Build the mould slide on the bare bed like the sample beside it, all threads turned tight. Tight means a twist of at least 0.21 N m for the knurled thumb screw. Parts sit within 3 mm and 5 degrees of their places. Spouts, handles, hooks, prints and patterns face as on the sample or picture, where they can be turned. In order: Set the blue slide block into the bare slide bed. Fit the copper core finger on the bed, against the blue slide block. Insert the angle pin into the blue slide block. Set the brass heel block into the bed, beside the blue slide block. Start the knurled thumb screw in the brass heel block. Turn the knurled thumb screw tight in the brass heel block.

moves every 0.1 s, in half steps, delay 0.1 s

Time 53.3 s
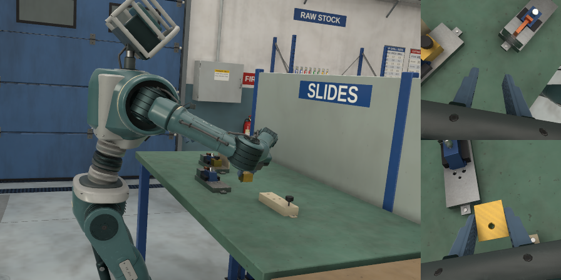C509 R539593634476577560593500537040e529552529 L483578716546581464438500421036e386516723

R424506570
R424508568
R428512565
R434516559
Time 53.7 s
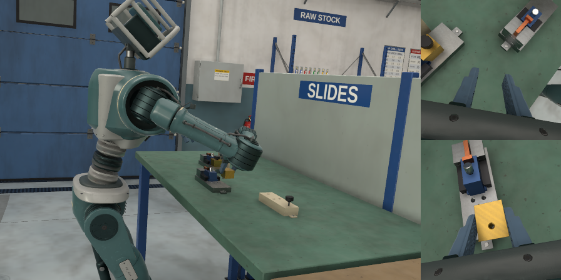C509 R522595650476577560593500537040e529555541 L483578716546581464439500421036e386516723

R452518544
R472520526
R488514509
hold
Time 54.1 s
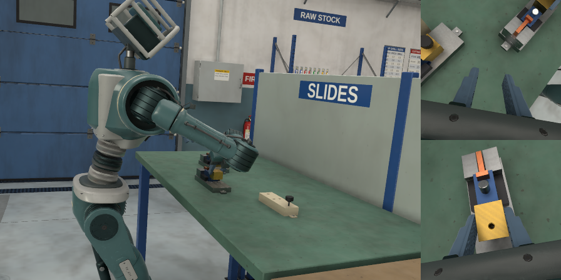C509 R513599658476577560593500537040e528558550 L483578716546581464438500421036e386516723

hold
R500496500
hold
R500500500
R500508500
R500514500502500501500
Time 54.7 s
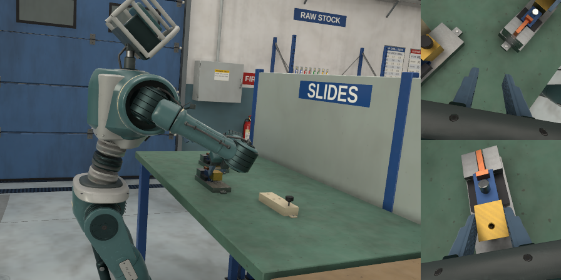C509 R513600658476577560593500537040e528559550 L483578716546581464439500421036e386516723

R500512500
R500510500
R500512500
R499518502
